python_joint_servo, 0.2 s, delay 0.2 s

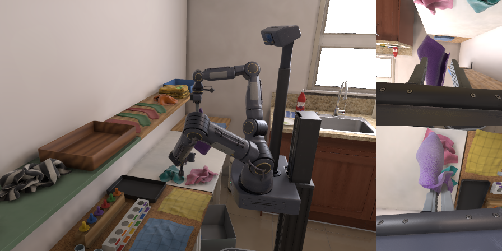R joints 42 10 51 93 -28 84 9, 409 -288 1187, 0 0 -100, -6 100 0, 6. L joints 14 52 23 108 53 38 -139, 420 -56 1004, -7 -92 -38, 100 -8 0, 42. Torso joints 593. Base. Camera 178 1324 1670, 17 -93 -33, -98 -18 1
right.servo_j([0.734, 0.175, 0.884, 1.627, -0.487, 1.472, 0.156])
right.gripper.move(0.006)
left.servo_j([0.236, 0.911, 0.400, 1.891, 0.925, 0.671, -2.432])
left.gripper.move(0.042)
torso.move(0.593)
base.move(0.000, 0.000, 0.000)

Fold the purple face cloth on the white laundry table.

left.servo_j([0.179, 0.974, 0.428, 1.835, 0.949, 0.624, -2.412])
